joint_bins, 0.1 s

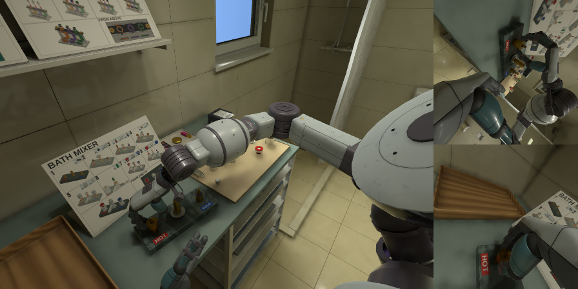R joints 126 20 -90 102 68 -60 40, 719 189 880, 0 0 -100, 67 74 0, 31, tips 22 31 153, 33 82 155, 9 83 154. L joints 26 28 21 137 108 -71 114, 503 179 973, 7 -85 52, -45 44 78, 119, tips 21 14 152, 30 -130 154, 6 -130 154. Torso joints 289. Base. Camera 236 388 1504, 56 -61 -56, -75 -67 -1

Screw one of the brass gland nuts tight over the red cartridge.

128 127 128 129 123 125 138 35 128 128 128 128 128 128 128 128 128 128 128 128 128 128 128 128 255 128 128 128 128 128 128 128 128 128 128 128 128 128
